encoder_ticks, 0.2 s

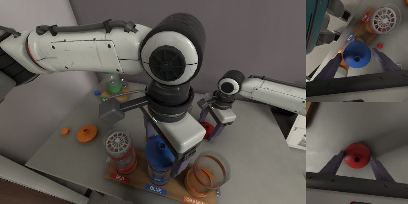R joints 78 43 -90 95 81 -83 -53, 482 -217 16, 0 0 -100, 96 26 0, 81. L joints 96 10 -79 115 101 -99 -129, 292 -11 193, 0 0 -100, 82 57 0, 100. Torso joints 391. Base. Head 3 45. Camera 151 4 512, 70 4 -71, 5 -100 0
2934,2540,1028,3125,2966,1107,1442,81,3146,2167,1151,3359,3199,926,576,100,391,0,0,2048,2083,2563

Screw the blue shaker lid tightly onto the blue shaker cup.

2934,2540,1028,3125,2966,1107,1441,70,3151,2175,1130,3370,3195,952,895,100,391,0,0,2048,2083,2563
